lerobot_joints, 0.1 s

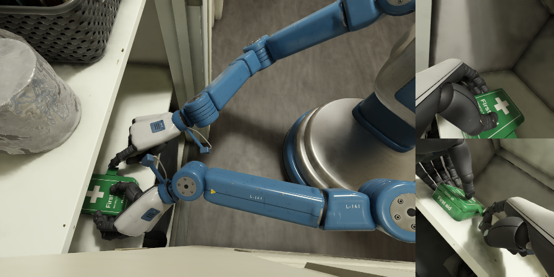R joints 18 38 -12 105 -2 -60 46, 837 -480 8, 47 -19 -86, 81 -31 51, 0, tips 46 111 134, 41 156 172, 8 57 91, -14 54 84, -31 53 77. L joints 73 -20 -83 34 18 -38 134, 975 -394 62, 38 -74 -55, -87 -48 5, 57, tips 25 -32 175, 30 -107 177, 6 -114 178, -17 -112 173, -39 -114 155. Torso joints 22. Camera 822 -123 745, -25 -33 -91, -77 63 -1
{"right_j1.pos": 17.7, "right_j2.pos": 37.9, "right_j3.pos": -12.3, "right_j4.pos": 105.5, "right_j5.pos": -2.4, "right_j6.pos": -59.8, "right_j7.pos": 45.5, "right_grip.pos": 0, "right_thumb_x.pos": 46.2, "right_thumb_y.pos": 111.1, "right_thumb_z.pos": 134.3, "right_index_x.pos": 40.9, "right_index_y.pos": 156.3, "right_index_z.pos": 172.3, "right_middle_x.pos": 7.9, "right_middle_y.pos": 57.1, "right_middle_z.pos": 91.1, "right_ring_x.pos": -14.4, "right_ring_y.pos": 53.5, "right_ring_z.pos": 83.8, "right_little_x.pos": -30.8, "right_little_y.pos": 53.3, "right_little_z.pos": 77.4, "left_j1.pos": 72.8, "left_j2.pos": -19.5, "left_j3.pos": -82.8, "left_j4.pos": 34.0, "left_j5.pos": 17.6, "left_j6.pos": -38.2, "left_j7.pos": 133.5, "left_grip.pos": 42, "left_thumb_x.pos": 24.7, "left_thumb_y.pos": -31.9, "left_thumb_z.pos": 175.4, "left_index_x.pos": 29.5, "left_index_y.pos": -107.2, "left_index_z.pos": 177.3, "left_middle_x.pos": 6.0, "left_middle_y.pos": -114.1, "left_middle_z.pos": 177.6, "left_ring_x.pos": -17.5, "left_ring_y.pos": -111.7, "left_ring_z.pos": 172.6, "left_little_x.pos": -39.3, "left_little_y.pos": -113.8, "left_little_z.pos": 155.1, "t1.pos": 21.9}

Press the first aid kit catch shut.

{"right_j1.pos": 17.8, "right_j2.pos": 37.6, "right_j3.pos": -12.5, "right_j4.pos": 104.5, "right_j5.pos": -1.1, "right_j6.pos": -60.2, "right_j7.pos": 45.1, "right_grip.pos": 0, "right_thumb_x.pos": 46.1, "right_thumb_y.pos": 111.2, "right_thumb_z.pos": 134.2, "right_index_x.pos": 40.9, "right_index_y.pos": 156.2, "right_index_z.pos": 172.4, "right_middle_x.pos": 7.9, "right_middle_y.pos": 57.2, "right_middle_z.pos": 91.0, "right_ring_x.pos": -14.6, "right_ring_y.pos": 53.6, "right_ring_z.pos": 83.8, "right_little_x.pos": -31.1, "right_little_y.pos": 52.6, "right_little_z.pos": 78.1, "left_j1.pos": 72.7, "left_j2.pos": -19.7, "left_j3.pos": -83.0, "left_j4.pos": 33.7, "left_j5.pos": 17.4, "left_j6.pos": -38.2, "left_j7.pos": 133.6, "left_grip.pos": 35, "left_thumb_x.pos": 21.7, "left_thumb_y.pos": -34.9, "left_thumb_z.pos": 175.4, "left_index_x.pos": 29.5, "left_index_y.pos": -103.2, "left_index_z.pos": 176.8, "left_middle_x.pos": 6.0, "left_middle_y.pos": -107.1, "left_middle_z.pos": 177.6, "left_ring_x.pos": -17.5, "left_ring_y.pos": -106.7, "left_ring_z.pos": 172.6, "left_little_x.pos": -39.3, "left_little_y.pos": -109.8, "left_little_z.pos": 155.1, "t1.pos": 21.7}
